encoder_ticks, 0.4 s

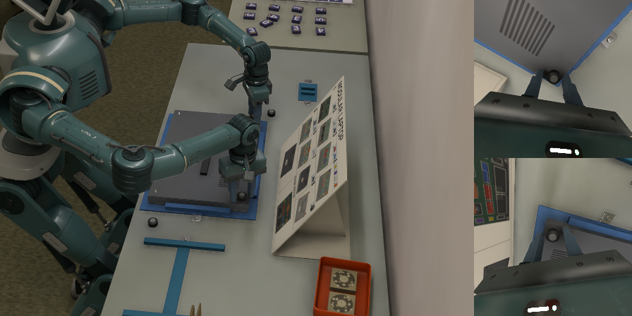R joints 86 32 -93 81 -93 84 -71, 535 -165 47, 0 0 -100, -87 -49 0, 38. L joints 82 34 -86 82 -97 88 71, 531 177 49, 0 0 -100, -39 92 0, 38. Torso joints 337. Base. Camera 658 -1420 1220, -8 76 -64, 99 12 2
3025,2413,991,2966,991,3008,1245,38,2976,2434,1069,2980,946,3054,2856,38,337,0,0,2048

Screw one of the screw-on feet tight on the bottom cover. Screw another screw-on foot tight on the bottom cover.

3026,2410,989,2960,997,3009,603,38,2967,2434,1083,2978,939,3061,3492,38,337,0,0,2048
